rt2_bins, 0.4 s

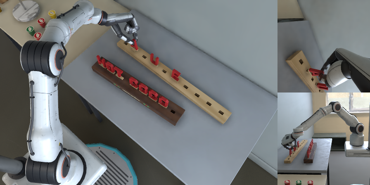R 728 220 116, 4 -65 -76, 100 0 5, 0, tips 22 51 176, 23 79 178, 9 61 97, -14 57 87, -30 57 78. Base. Camera 193 -308 1035, 31 30 -90, 66 -75 -2

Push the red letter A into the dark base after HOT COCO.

0 128 128 138 128 128 128 255 128 128 128 128 128 128 128 129 123 128 129 125 127 129 124 128 128 128
